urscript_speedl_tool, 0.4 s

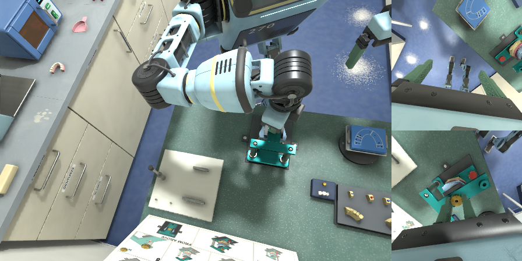R 123 592 272, 1 100 0, 54 0 84, 24. L 365 519 405, 0 100 0, -97 0 -24, 110. Base. Camera 733, -14 90 41, 99 15 0

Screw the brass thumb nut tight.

speedl(in_tool([0.000, 0.000, 0.010, 0.01, 0.02, 1.13]), a=5) # right
rq_move(217) # right
speedl(in_tool([0.000, 0.000, 0.000, 0.00, 0.00, 0.00]), a=5) # left
rq_move(0) # left
set_base([0.000, 0.000, 0.000])
